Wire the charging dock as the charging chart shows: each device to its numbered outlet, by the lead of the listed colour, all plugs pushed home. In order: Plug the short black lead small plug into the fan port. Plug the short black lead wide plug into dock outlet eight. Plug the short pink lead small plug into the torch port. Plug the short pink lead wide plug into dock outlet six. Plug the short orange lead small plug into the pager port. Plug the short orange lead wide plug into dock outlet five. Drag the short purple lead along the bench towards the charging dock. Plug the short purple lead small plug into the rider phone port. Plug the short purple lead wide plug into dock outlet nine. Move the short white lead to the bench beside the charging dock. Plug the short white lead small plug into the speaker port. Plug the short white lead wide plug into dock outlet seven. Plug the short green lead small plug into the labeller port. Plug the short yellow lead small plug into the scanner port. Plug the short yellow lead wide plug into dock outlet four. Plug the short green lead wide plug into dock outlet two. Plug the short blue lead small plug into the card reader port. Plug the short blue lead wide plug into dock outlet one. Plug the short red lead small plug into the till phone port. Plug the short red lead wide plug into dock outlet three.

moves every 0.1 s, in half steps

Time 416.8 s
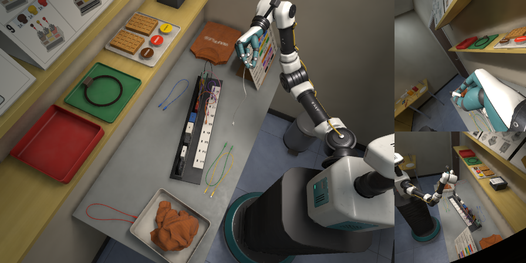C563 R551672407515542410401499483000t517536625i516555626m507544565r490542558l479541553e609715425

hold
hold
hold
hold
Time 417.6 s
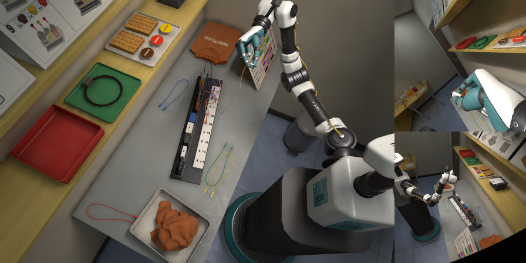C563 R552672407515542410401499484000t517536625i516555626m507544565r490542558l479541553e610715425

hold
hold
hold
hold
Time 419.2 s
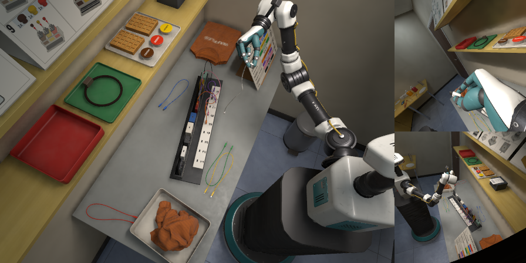C563 R552672407515542410401499484000t517536625i516555626m507544565r490542558l479541553e610715425

hold
hold
hold
hold
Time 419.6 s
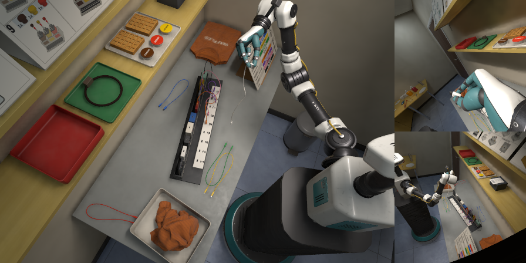C563 R552672407515542410401499484000t517536625i516555626m507544565r490542558l479541553e610715425

hold
hold
hold
hold
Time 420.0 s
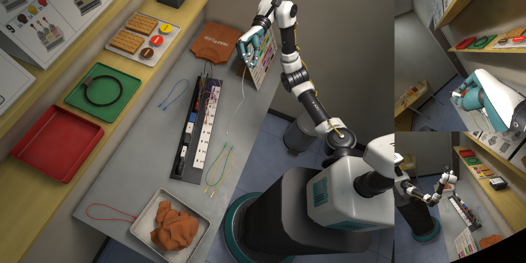C563 R552672407515542410401499484000t517536625i516555626m507544565r490542558l479541553e610715425

hold
hold
hold
hold
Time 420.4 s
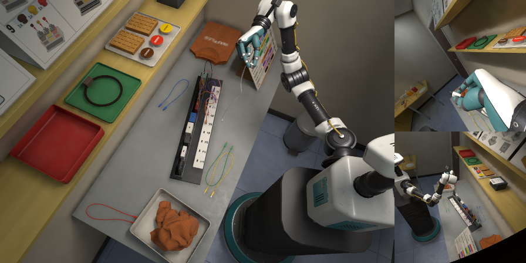C563 R552672407515542410401499484000t517536625i516555626m507544565r490542558l479541553e610715425

hold
hold
hold
hold
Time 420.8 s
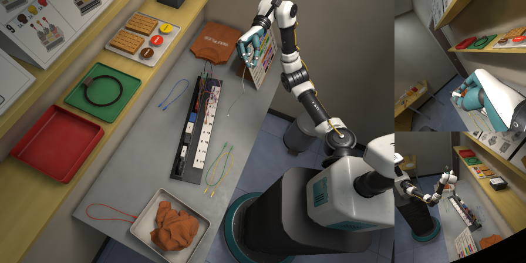C563 R552672407515542410401499484000t517536625i516555626m507544565r490542558l479541553e610715425

hold
R500532494502496499500t500507498
R496568491505492497500
R496588491505490495500r500500501
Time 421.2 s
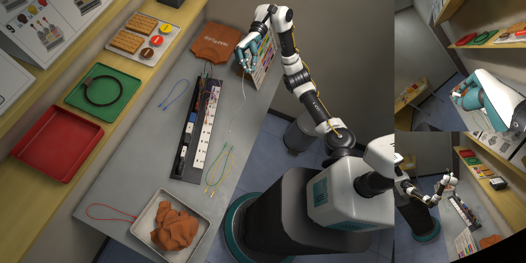C563 R551681406518543412402501480000t516536625i516555626m507544565r490542558l479541553e614717425

R498578493504490495500t500508498i501491497
R500556494t501509497i502490496m500500499r500501499l500500499
R499534496502496499500t501508498i502491497l500501498
R501520496502498499500i501492498l500500499
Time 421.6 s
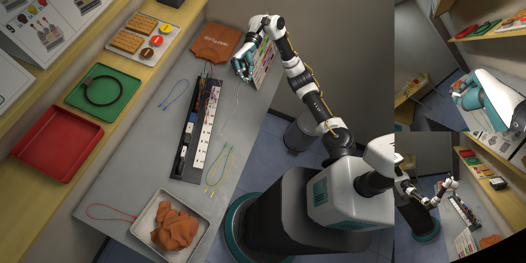C563 R551692406523544413403503476000t516536625i517554626m507544565r490543557l478541552e620721426

R499518496501498498500t501507498i501493498
R499518496501498498500m500500501r500499501l500500501
R501518498501496498500
R501518498
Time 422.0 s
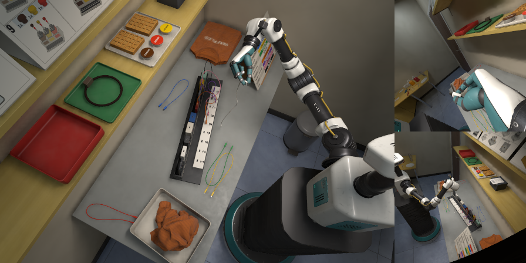C563 R551696406525544414404505474000t516536625i516555626m507544565r490542558l478541553e621722426

R501518498500496500500
R501518496
R501520498501498498500
R502518501501498498500
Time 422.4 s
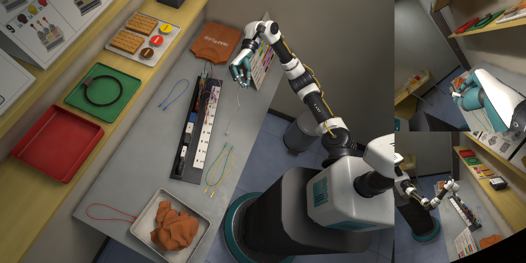C563 R551700406527543414404505472000t516536625i516555626m507544565r490542558l478541553e622723427

R501520502
R503518505500498500500
R504520509
R508526525
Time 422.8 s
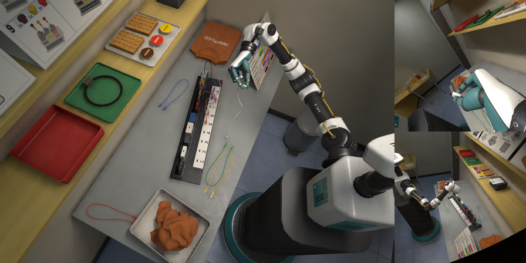C563 R552705408528543414404505471000t516536625i516555626m507544565r490542558l478541553e623724427

R512534547500502500500
R517530573499508502500
R520520593500516506500
R522508601497522510500
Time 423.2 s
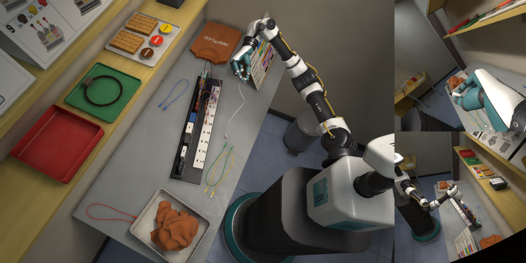C563 R554711424521543412402503478000t516536625i516555626m507544565r490542558l478541553e626722427

R520506601497524510500
R516524587502524507500t501508498i501492497
R508552571510522501500t501510497i501490496m500500499r499501499
R505574559518522495500t502511497i502489496l501500499
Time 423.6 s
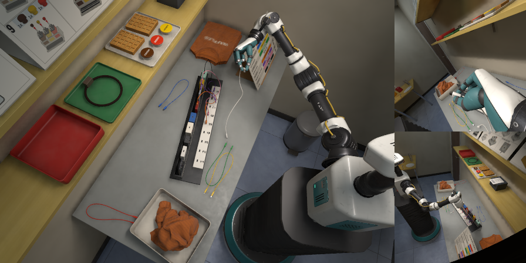C563 R556718442505546411400500494000t516536625i516554626m507544565r490542558l478541553e627720428

R506582555521522493500t502512496i502488496m500501498r500501498
R508584554525522492500t501514495i502487495
R512582555525522492500t501514495l500501499
R513580551527520493500i502486494m500500499
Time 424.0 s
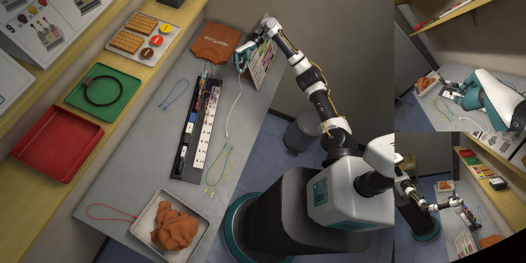C563 R557735454495559419401505510000t516537625i516554626m507545564r490543556l478542551e631721428

R515582552529518493500
R517582552531516494500
R520582549531512494500
R524582548531510492500
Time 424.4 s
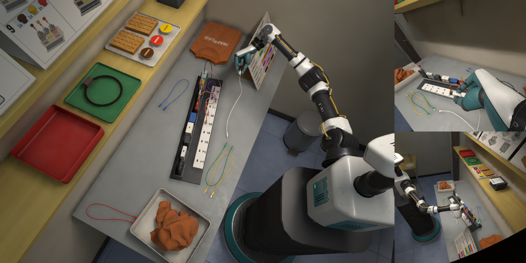C563 R560753466491574433402506520000t516537624i516554626m507545563r490543556l478542551e634721428

R527584545532508490500
R529588537532504490500
R529590524529500491500
R532594513525496490500
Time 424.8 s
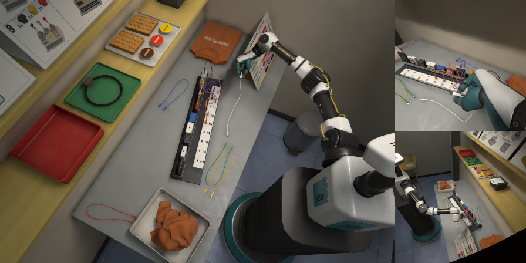C563 R566772474495586450403508524000t516537624i516554626m507545563r490543556l478542551e637723428

R535594499522492489500
R533592478517486490500t501511497i502488496
R528586460511484491500t501510497i502489496
R521582439502484494500t501509497i502491497
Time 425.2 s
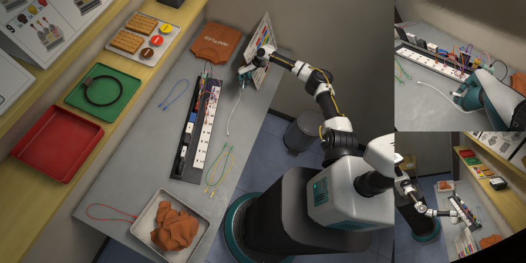C563 R572791470505591458402512515000t516536625i516554626m507545563r490543556l478542551e641725427

R513576429496484499500t501507498i501493498m500500501l500499500
R507572421493488504500r500500501l500499501
R504572418492492506500m500499502
R505572422492500508500i501492497r500499502
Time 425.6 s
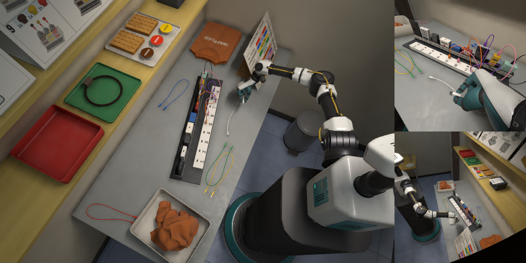C563 R574806456506589454401511507000t517536625i516555626m507544564r490543557l478541552e645726427

R506576425492504512500l501500501
R510582432496514514500t501507498m500500501
R514584440500520515500i501493498
R515578446502520509500t501508498
